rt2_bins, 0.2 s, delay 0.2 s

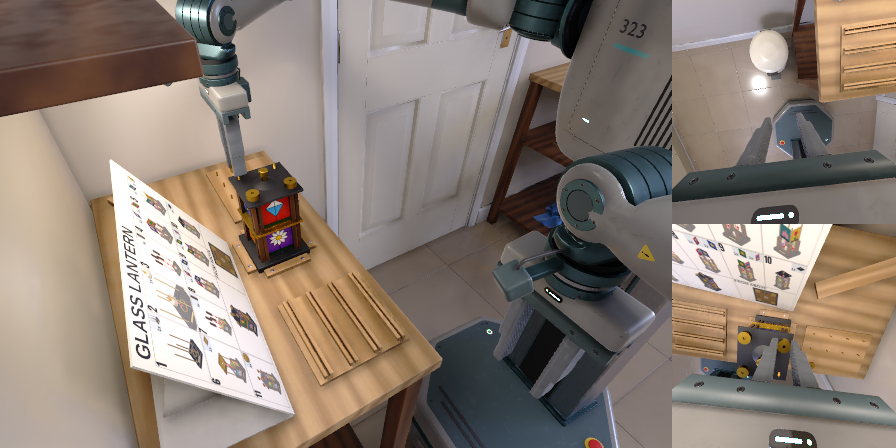R 601 -406 207, 0 0 -100, 7 -100 0, 23. L 407 140 178, 0 0 -100, 6 -100 0, 46. Base. Camera 719 265 630, -33 -67 -66, -90 45 -1

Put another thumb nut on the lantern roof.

0 128 128 124 128 128 128 228 128 128 128 128 128 128 164 128 128 128
